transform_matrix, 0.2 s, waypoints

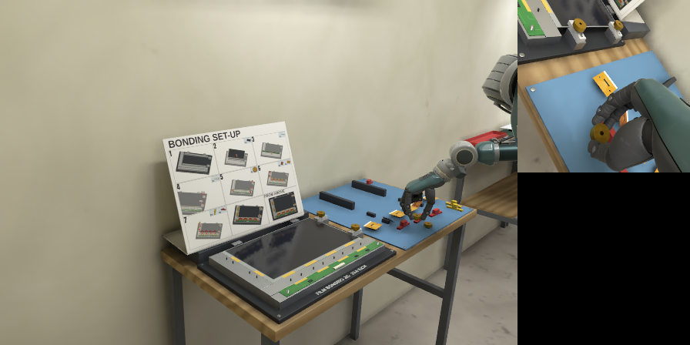R 155 -359 63, 0 0 -100, 94 -34 0, 18, tips 16 29 125, 24 60 126, 6 63 125, -10 42 56, -22 42 52. Base. Camera 693 796 565, -5 -95 -30, -100 5 1
matrix: 0.337 0.942 0.000 0.155 0.942 -0.337 0.001 -0.359 0.000 0.000 -1.000 0.063; gripper: 0.018; thumb: 0.016 0.029 0.125; index: 0.024 0.060 0.126; middle: 0.006 0.063 0.125; ring: -0.010 0.042 0.056; little: -0.022 0.042 0.052
base: 0.000 0.000 0.000

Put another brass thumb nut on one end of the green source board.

matrix: 0.236 0.972 0.001 0.189 0.972 -0.236 0.001 -0.341 0.002 0.001 -1.000 0.084; gripper: 0.003; thumb: 0.016 0.038 0.122; index: 0.023 0.056 0.124; middle: 0.006 0.058 0.123
